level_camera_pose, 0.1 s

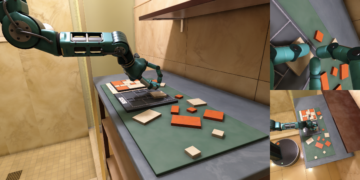R 87 192 660, 78 60 18, 50 -41 -77, 13, tips 0 -19 147, 9 5 144, -12 7 145. Base. Camera 271, -1 31 95, 100 5 0
R522548415578560518550459423013t500500500i500500500m500500500 B500500500

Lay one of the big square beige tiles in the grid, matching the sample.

R522549421575561527558460429005t500500502i504503504m498501502
